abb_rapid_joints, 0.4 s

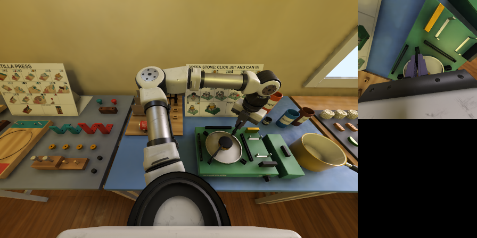R joints -20 102 85 115 76 89 -50, 580 -278 124, 0 -1 -100, -72 -70 1, 6. Torso joints 640. Base. Head 0 50. Camera 247 0 567, 64 0 -77, 0 -100 0
MoveAbsJ [-19.7,102.5,84.6,114.7,76.2,89.2,-49.9], vmax, fine, tool0;
g_MoveTo 5.6;
Set_torso [639.9];
Set_base [0.0,0.0,0.0];
Set_head [0.1,50.0];

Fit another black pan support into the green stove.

MoveAbsJ [-20.3,102.3,84.8,115.8,76.3,88.9,-50.3], vmax, fine, tool0;
g_MoveTo 0.0;
Set_base [-0.1,0.0,0.0];
